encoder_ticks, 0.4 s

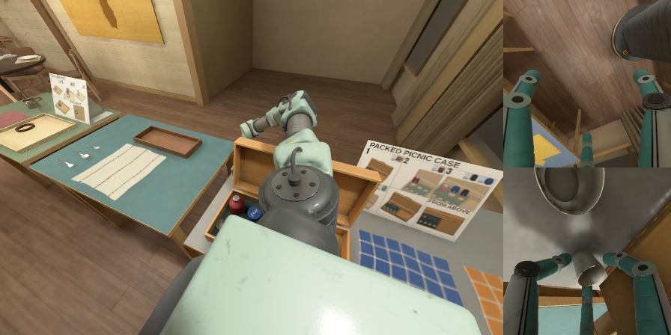R joints 74 82 -117 71 -70 73 33, 305 -563 843, -4 41 -91, -11 90 42, 55, tips 0 -35 146, 31 18 146, -31 18 147. L joints 109 29 65 110 27 121 84, 123 597 1196, 0 0 -100, 0 -100 0, 142, tips 0 82 147, 71 -41 147, -71 -41 147. Torso joints 444. Base. Head -67 46. Camera 56 -75 1481, 27 -64 -72, -92 -39 0
2893,2978,719,2855,1251,2873,2420,55,0,-35,146,31,18,146,-31,18,147,3293,2374,2785,3303,2352,3430,3004,142,0,82,147,71,-41,147,-71,-41,147,444,0,0,2048,1288,2569

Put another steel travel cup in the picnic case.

2894,2979,719,2855,1250,2873,2420,41,0,-29,146,26,15,146,-23,13,147,3293,2374,2785,3303,2352,3430,3004,142,0,82,147,71,-41,147,-71,-41,147,444,0,0,2048,1289,2568
